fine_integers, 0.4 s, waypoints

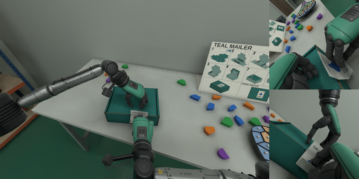R 400 40 61, 58 5 -81, 81 8 58, 0, tips 15 41 124, 23 53 125, 5 51 125, -10 40 60, -21 40 55. L 475 62 98, 5 4 -100, 0 100 4, 30, tips 15 -24 124, 20 -69 125, 4 -70 125, -13 -70 122, -27 -72 109. Base. Head 8 36. Camera 141 12 519, 72 12 -69, 14 -99 -2
39978,4009,6146,17849,19638,6285,0,1484,4103,12397,2281,5306,12525,531,5098,12475,-988,3999,6035,-2072,3963,5451,47536,6233,9815,-13,30926,668,3046,1471,-2392,12425,2042,-6903,12534,406,-6973,12547,-1254,-6994,12185,-2745,-7219,10935,0,0,0,1426,6300

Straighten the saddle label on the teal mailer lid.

40058,4060,6117,17852,19643,6275,0,1621,5288,11927,2176,4663,12267,535,4491,12133,-985,4096,5692,-2077,3950,5252,48462,7569,11082,5,30999,1060,2952,1482,-2378,12427,2015,-6722,12526,408,-6980,12544,-1257,-6992,12188,-2752,-7291,10935,1,-1,2,1410,6294
